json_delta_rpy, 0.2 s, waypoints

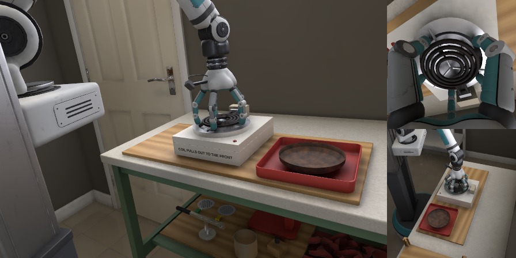R 449 -300 968, -1 -1 -100, 100 -8 -1, 123, tips 0 -73 147, 70 -23 147, 41 54 147, -40 55 147, -67 -24 146. Base. Camera -339 -517 1211, 88 35 -31, 33 -94 -12

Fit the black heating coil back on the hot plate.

{"arm": {"position": {"x": -1.7, "y": 0.3, "z": 18.6}, "rotation": {"roll": -0.1, "pitch": 0.1, "yaw": 0.0}, "grip": 0.82, "thumb": {"thumb_x": 0.0, "thumb_y": -2.5, "thumb_z": -0.5}, "index": {"index_x": 2.6, "index_y": -1.0, "index_z": 0.6}, "middle": {"middle_x": 2.5, "middle_y": 3.5, "middle_z": 0.5}, "ring": {"ring_x": -3.0, "ring_y": 3.5, "ring_z": 0.5}, "little": {"little_x": -3.6, "little_y": -0.5, "little_z": 0.5}}, "base": {"forward": -0.1, "left": 0.0, "turn_left": 0.0}}
